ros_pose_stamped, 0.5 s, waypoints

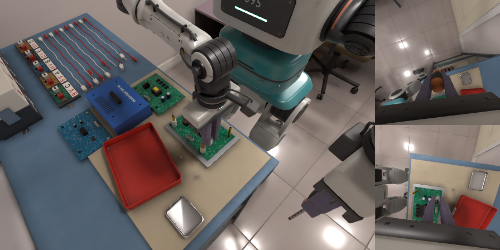R 389 104 120, -1 0 -100, 100 0 -1, 16. L 406 362 253, 0 0 -100, 98 -18 0, 29. Base. Camera 615 302 614, -35 -45 -82, -74 67 -5
right_pose: {position: {x: 0.3890, y: 0.1041, z: 0.1196}, orientation: {x: -0.709, y: -0.705, z: 0.006, w: 0.004}}
right_gripper: {position: 0.0158}
left_pose: {position: {x: 0.4061, y: 0.3624, z: 0.2529}, orientation: {x: -0.767, y: -0.642, z: 0.002, w: 0.001}}
left_gripper: {position: 0.0288}
base: {forward: 0.0000, left: 0.0000, turn_left: 0.000}

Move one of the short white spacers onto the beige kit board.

right_pose: {position: {x: 0.4584, y: 0.1035, z: 0.0536}, orientation: {x: -0.705, y: -0.710, z: 0.001, w: 0.001}}
right_gripper: {position: 0.0003}
left_pose: {position: {x: 0.4063, y: 0.3624, z: 0.2536}, orientation: {x: -0.767, y: -0.642, z: 0.001, w: 0.005}}
left_gripper: {position: 0.0001}
base: {forward: 0.0002, left: 0.0000, turn_left: 0.001}
